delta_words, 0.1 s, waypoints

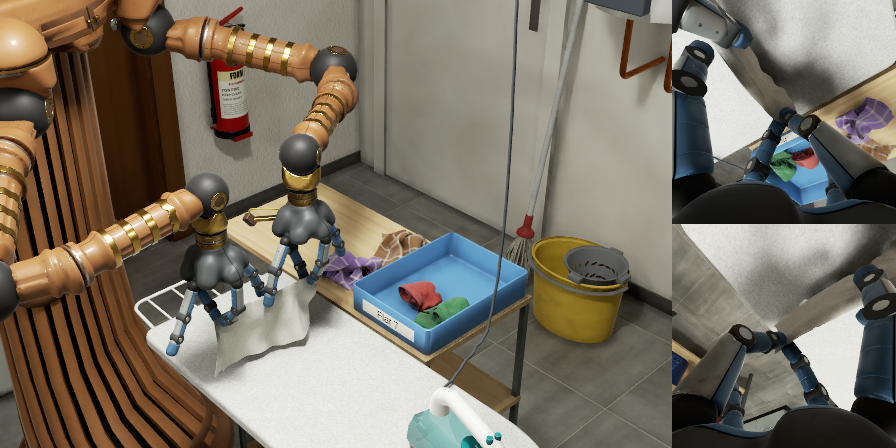R -251 1110 1486, 0 100 0, 78 0 -63, 0, tips 0 -9 174, 116 0 177, 0 8 174, -128 0 172. L -86 1105 1629, 0 100 0, -78 0 63, 0, tips 0 5 181, 116 0 177, -3 -11 182, -115 0 177. Base. Camera 2124, -1 52 86, 100 2 0

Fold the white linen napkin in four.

R away 1t500515491i500500500m500478483r499500499 L left 1 up 1t500472481i501500500m503542469r500500500 B500500500
